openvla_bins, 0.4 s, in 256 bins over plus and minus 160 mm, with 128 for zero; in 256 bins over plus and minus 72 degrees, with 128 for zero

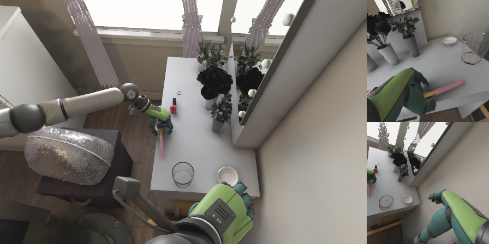R 50 167 398, -2 49 87, 74 -58 34, 96, tips 15 -12 123, 21 106 124, 4 106 125, -13 107 122, -28 104 102. L -89 46 902, 4 80 60, -99 9 -5, 24, tips 15 -19 124, 15 -74 125, 6 -43 74, -10 -40 66, -22 -39 60. Camera 824, 2 -49 -87

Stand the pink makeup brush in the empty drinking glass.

128 128 128 128 128 128 255 128 128 128 128 128 128 128 128 128 128 128 128 128 128 128 125 127 128 128 128 128 49 129 124 128 128 130 128 128 128 128 128 128 128 128 128 128
